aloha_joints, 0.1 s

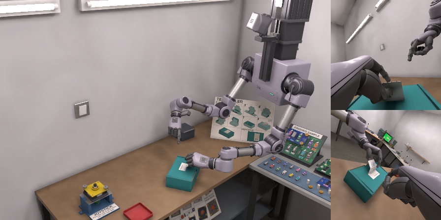R joints 30 -2 85 40 -88 -54, 601 -120 156, 9 18 -98, 45 87 21, 0, tips 32 78 95, 26 110 122, 5 40 64, -11 38 59, -27 36 54. L joints 15 -1 81 75 -44 -50, 610 63 114, 36 -70 -62, -73 20 -65, 6, tips 15 -31 124, 22 -62 126, 5 -44 74, -11 -40 66, -27 -38 60. Torso joints 602. Base. Camera 1342 1454 1119, -35 -84 -40, -93 38 2
[0.254, -0.020, 1.416, 1.305, -0.773, -0.867, 0.07, 0.015, -0.031, 0.124, 0.022, -0.062, 0.126, 0.005, -0.044, 0.074, -0.011, -0.040, 0.066, -0.027, -0.038, 0.060, 0.523, -0.039, 1.481, 0.696, -1.531, -0.937, 0.00, 0.032, 0.078, 0.095, 0.026, 0.110, 0.122, 0.005, 0.040, 0.064, -0.011, 0.038, 0.059, -0.027, 0.036, 0.054, 0.602, 0.000, 0.000, 0.000]

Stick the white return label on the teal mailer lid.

[0.254, -0.020, 1.415, 1.305, -0.773, -0.867, 0.07, 0.015, -0.030, 0.125, 0.022, -0.062, 0.126, 0.005, -0.044, 0.074, -0.011, -0.040, 0.066, -0.027, -0.037, 0.060, 0.526, -0.039, 1.476, 0.696, -1.529, -0.938, 0.00, 0.032, 0.078, 0.095, 0.027, 0.109, 0.122, 0.005, 0.040, 0.064, -0.012, 0.037, 0.060, -0.027, 0.036, 0.054, 0.602, 0.000, 0.000, 0.000]
